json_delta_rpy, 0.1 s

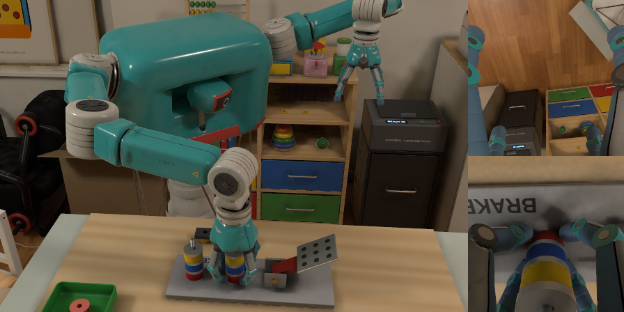R 608 -206 34, 0 0 -100, 99 12 0, 37, tips 0 -25 122, 25 0 122, 0 25 122, -25 0 122. L 353 322 182, 0 0 -100, 0 -100 0, 126, tips 0 73 123, 73 0 123, 0 -73 123, -73 0 123. Camera 1215 -562 684, -75 44 -50, 52 86 -2

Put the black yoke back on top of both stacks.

{"right": {"grip": 0.36, "index": {"index_x": 1.4, "index_y": 0.0, "index_z": 1.0}}}
